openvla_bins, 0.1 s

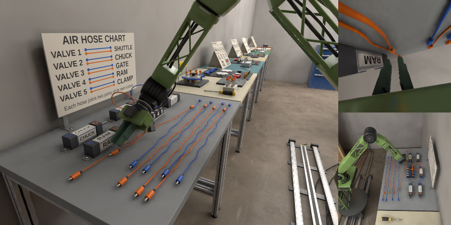R -173 103 641, -52 76 -39, 78 24 -57, 17. Base. Camera 371, 1 -93 -37

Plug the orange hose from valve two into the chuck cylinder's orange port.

127 132 128 126 129 131 43 128 128 128
